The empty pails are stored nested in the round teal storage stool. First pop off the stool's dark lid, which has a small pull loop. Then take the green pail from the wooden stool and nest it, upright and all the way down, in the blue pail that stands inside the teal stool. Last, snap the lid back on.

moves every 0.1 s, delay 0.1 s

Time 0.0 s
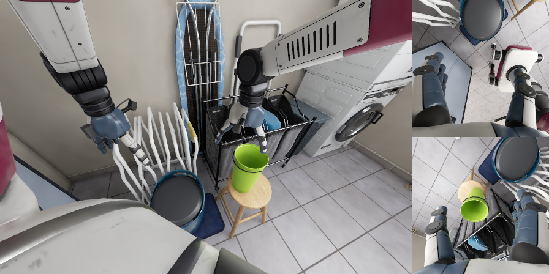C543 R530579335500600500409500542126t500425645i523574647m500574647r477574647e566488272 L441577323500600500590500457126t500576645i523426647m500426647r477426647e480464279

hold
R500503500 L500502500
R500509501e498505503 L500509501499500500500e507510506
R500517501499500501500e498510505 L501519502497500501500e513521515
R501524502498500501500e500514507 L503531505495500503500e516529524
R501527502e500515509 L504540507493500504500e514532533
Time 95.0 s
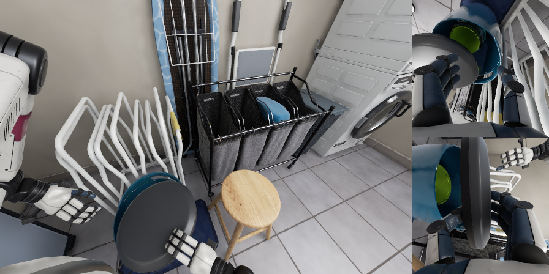C543 R476645280414519547478402499037t500470643i523525647m500525647r477524647e594604223 L393632307539591516436514576104t500559651i523437648m500437648r477437648e410515323

Li500494499m500494499r500494499
hold
R499504500503501502500 Lt500493499i500509500m500508500r500508500
R499515500506502504500 Lt500489500i500512500m500512500r500512500
R500523500509502506500t500530490i500479492m500479492r500479492 L506504495t500489500i500511500m500511500r500511500
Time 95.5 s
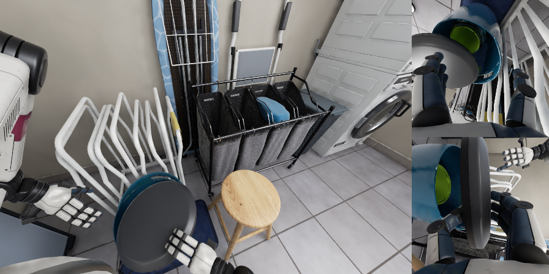C543 R476647280414517548479402498037t500470643i523525647m500525647r477524647e593603227 L393632307539591517436514576123t500571646i523431647m500431647r477431647e410515323

R500525500511502507500 L518512487t500497501i500499500m500499500r500499500
R500525500510502506500 L527518481t500487502i500505501m500505501r500505501
R500524500509502506500 L529519478t500500499i500503499m500502499r500502499e492513499
R500520500507502504500 L529519478t500499498i500503499m500503499r500503499e493516500
R499515499 L529519478t500502499i500499500m500499500r500499500e491518499
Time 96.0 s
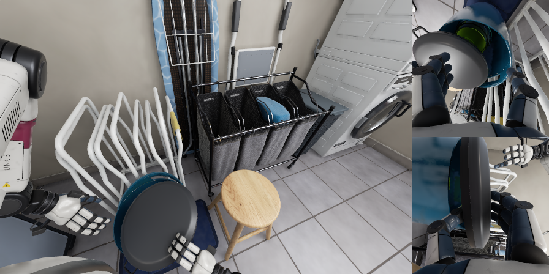C543 R476659281415503552487402485037t500470644i523525647m500525647r477524647e584606232 L403639300539591517436513575103t500560647i523439648m500439648r477439648e408519322

R499511498 L529519478500500500500t500485501i500507501m500507501r500508501e491521499
R500509499 L529518478t500500499i500501500m500501500r500501500e491524498
R500507499 L523514483t500494500i500505500m500504500r500504500e494519499
R500504500 L511507492t500507498i500497499m500497499r500496499
Lt500505499
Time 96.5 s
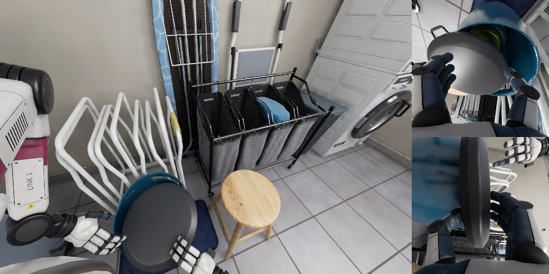C543 R476666280415501553488402482037t500469644i523524647m500524647r477523647e578608231 L418649289539591517436513576097t500557646i523443647m500442647r477443647e403530322

R500500500501500501500 L500500500
Li500498500
hold
Lr500498500
hold
Lr500498500
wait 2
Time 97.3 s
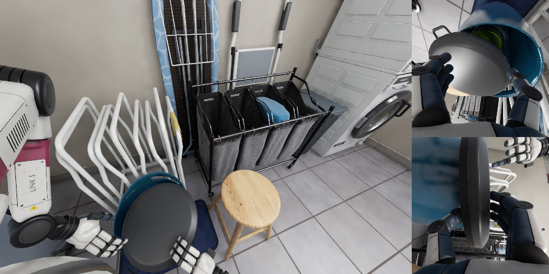C543 R476666280415500553489402482037t500469644i523524646m500524647r477523647e578608231 L418649289539591517436513576104t500562645i523440647m500440647r477438647e403530322

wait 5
L500514499500500499500
L500527499499500498500
L500530499499500498500
L500525500
L501520499
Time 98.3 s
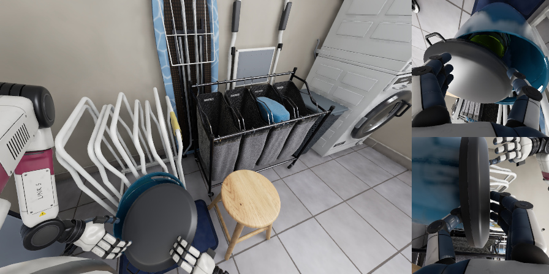C543 R476666280415500553489402482037t500469644i523524646m500524647r477523647e578608231 L418660289541590516436515576104t500562645i523440647m500440647r477438647e398539320

L501516499
L501509500
hold
hold
Rt500511498i500504500m500505500r500505500
Rt500475500i500519502m500519502r500519502
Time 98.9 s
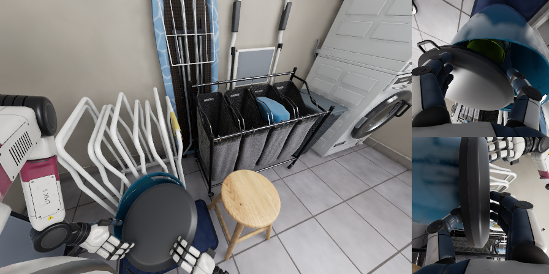C543 R476666280415500553489402482038t500469644i523525647m500525647r477524647e578608231 L418664289541590516436516575104t500562645i523440647m500440646r477438647e397543319

Rt500470499i500519502m500519502r500519502
Ri500519501m500519501r500519501
R500501500499500499500t500477497i500520499m500520499r500520499
Rt500488499i500520498m500520498r500520498
Rt500493501i500515498m500515498
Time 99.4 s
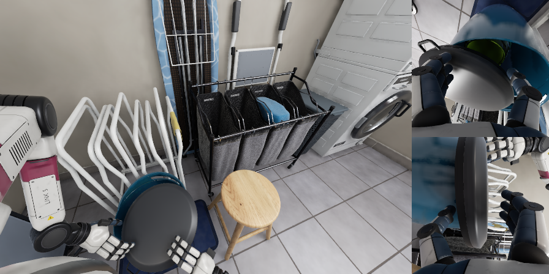C543 R476666280415501553488402482097t500438643i523553648m500553648r477553648e578608231 L418664289541590516436515575105t500562645i523440647m500439646r477438647e397543319

Rt500498502i500508499
Rm500502499r500503499
Rt500502501
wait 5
R501502500
R502502500
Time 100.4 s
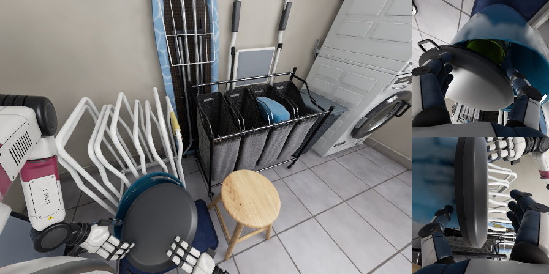C543 R476666280415501553488402482105t500437645i523561647m500560646r477561647e578608231 L418664289541590516436515576105t500562645i523440647m500439646r477438647e397543319

hold
hold
R500500500
hold
R501499499500499496500i500499500
R505496497501496486500
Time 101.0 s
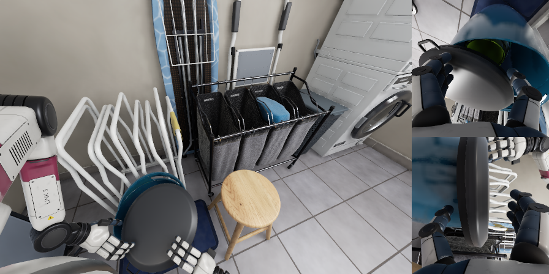C543 R476667280415503552486403482105t500437645i523561647m500560646r477561647e579608232 L418664288541590516436515576105t500562645i523440647m500439646r477438647e397543319

R509493496502494477500e535488493
R509492495503493476500e532492484
R506492494503493479500r500499500e522502471
R503492495502493481500e506517448
R503493495502493483500e489527433
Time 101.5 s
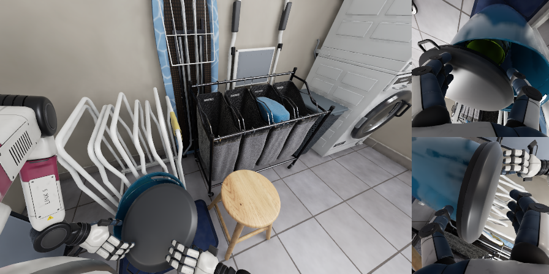C543 R479663277416533544453415475105t500438645i523561647m500560646r477560646e591608218 L418664288541590516436516576105t500562645i523440647m500439646r477438647e397543319

R506496496502494483500e481523442
R506498497502495483500
R505498498502495480500
R503497498503494475500
R501498499503493472500
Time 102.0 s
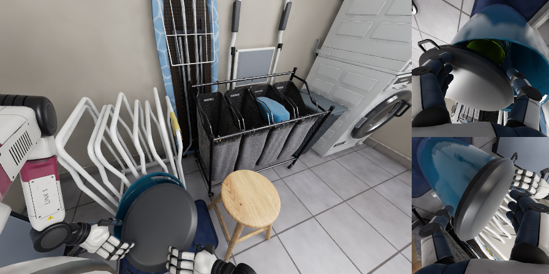C542 R483662275429560537430438464105t500438645i523561647m500560646r477560646e582616201 L418664289541590516436515576105t500562645i523440647m500439646r477438647e397543319

R500499499503492471500e479506514
R499499500503493473500
R497500500502494478500e485501524
R494499500501494483500e501490547
R496502500501495485500e511478565
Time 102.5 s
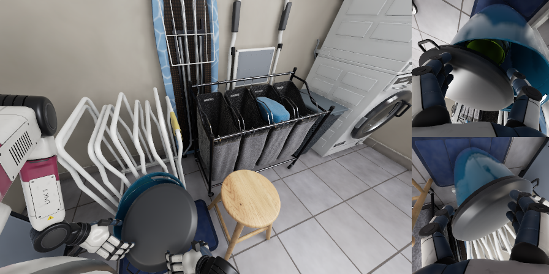C542 R482662275456583533416474453105t500438645i523561647m500560646r477560646e576616214 L418664289541590516436515575105t500562645i523440647m500439646r477438647e397543319

R498507500501496487500e506477558
R498508500501497490500e498484538
Re497493519
hold
hold
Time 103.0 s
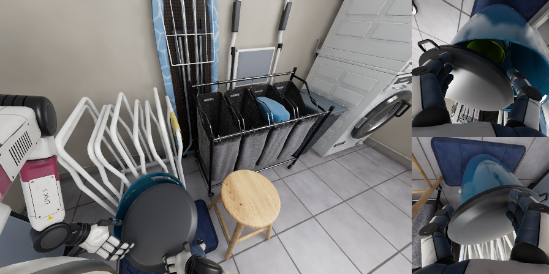C543 R482664275467588534415487449105t500438645i523561647m500560646r477560646e577609230 L418664288541590516436515575105t500562645i523440647m500439646r477438647e397543319

hold
Rr500504500
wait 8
R498500500 L502500499
R496500501 L504500498501500501500
R491500501 L509500496
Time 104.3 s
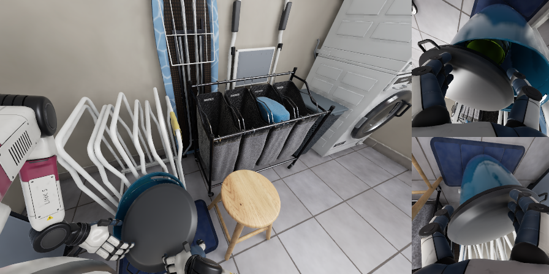C543 R481664275466588533415487449105t500437645i523561647m500560646r477564647e576609231 L419664288541590516436515576105t500562645i523440647m500439646r477438647e397543319

R487500501 L513500495501500500500
R485501500e487498511 L514500495
R486501500t500501500e489496513 L513500495t500499500
R489499500500500500500t500506501e492497509 L511500497
R492497501t500510502 L508499499
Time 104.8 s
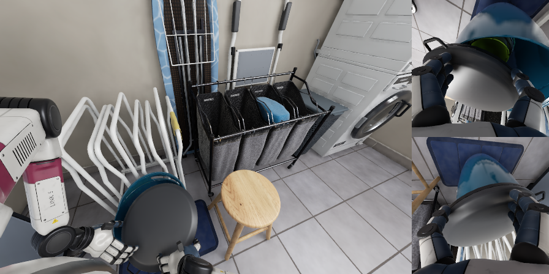C542 R476665275467588533414487450113t500429643i523561647m500561646r477564647e572609235 L423664286539590518435514575114t500572642i523440647m500440646r477438647e398545319

R494492501t501513503 L506493500
R494486502t501514503m499499501 L504487501e506490504
R491485503t501515503m499497501 L500486502
R487488506t501515503m498496501 L496489505500502500500
R481493509500498501500 L491494508
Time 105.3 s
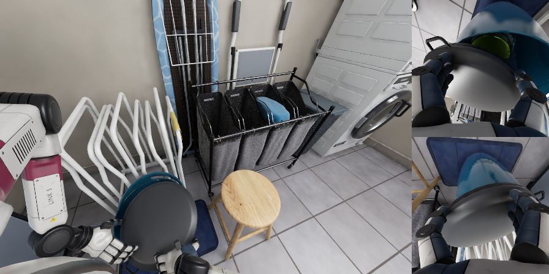C543 R475661276468589533414487451114t500429643i523561647m500561646r477564647e570608237 L423660286539590517435514574117t500574641i523440647m500440646r477438647e399540320

R478496512499498501500e479498511 L487498511499502499500
R476497513 L485500512
R475497513500498500500e478493517 L484499512499502500500
R476498513500498500500e480488522 L485499511499503500500
R478499513499498501500 L486500512498503500500
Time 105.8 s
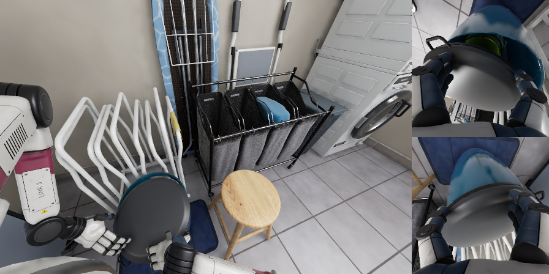C543 R465660282467589531414485452113t500429643i523561647m500560646r477564647e560605244 L414659292539591515434516574117t500575641i523440647m500440646r477438647e398536320

R482500511497498501500 L491503511497502500500
R487502510496498501500 L496505509496502501500
R492504510495498502500 L501506508494502501500
R495505509494498502500 L504507508493502501500
R496506509493498502500 L505508508492502501500
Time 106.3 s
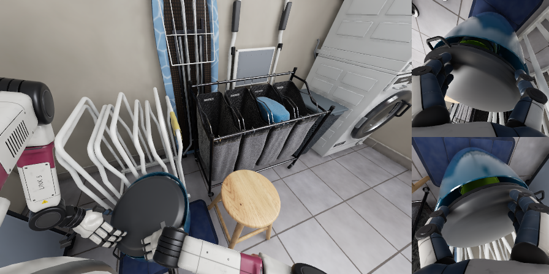C543 R460662287466591523414479453113t500430643i523561647m500560646r477564647e555602248 L409662297538592507434521572118t500575641i523440647m500440646r477438647e402535322

R496506508493498502500 L505508508493502501500
R496503506496498502500 L505505505
L505501502499503500500
hold
hold
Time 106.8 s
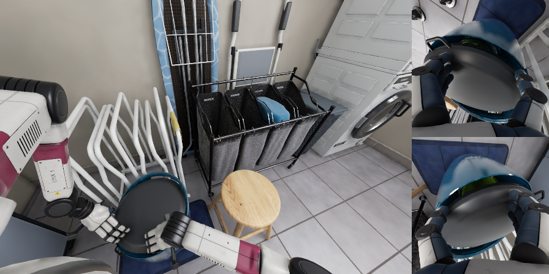C543 R461665289464592514415473455113t500429643i523561647m500560646r477564647e554601250 L409664299536593499434526570118t500575641i523440647m500440646r477438647e406536324

hold
R495499500 L504502500
R494501500 L504504500
R494503500 L503506500
R495504501 L504507500
